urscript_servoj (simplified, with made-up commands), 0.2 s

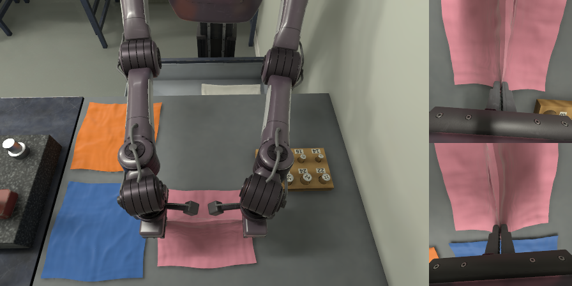R joints 57 -9 -5 37 -6 -94 -76, 688 -102 947, 0 0 -100, 100 5 0, 2. L joints 52 -8 -4 45 -13 -97 -66, 676 117 947, 0 0 -100, -100 -6 0, 2. Torso joints 798. Base. Camera 834 34 1626, -49 -2 -87, -5 100 1
right: servoj([0.9875, -0.1572, -0.0912, 0.6503, -0.1088, -1.6362, -1.3333])
right: rq_move(249)
left: servoj([0.9110, -0.1324, -0.0667, 0.7832, -0.2213, -1.6982, -1.1469])
left: rq_move(249)
set_torso([0.798])
set_base([0.000, 0.000, 0.0000])

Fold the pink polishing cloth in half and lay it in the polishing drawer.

right: servoj([0.9902, -0.1577, -0.0930, 0.6342, -0.0968, -1.6241, -1.3436])
right: rq_move(252)
left: servoj([0.9110, -0.1315, -0.0704, 0.7749, -0.2108, -1.6897, -1.1555])
left: rq_move(255)
set_torso([0.826])
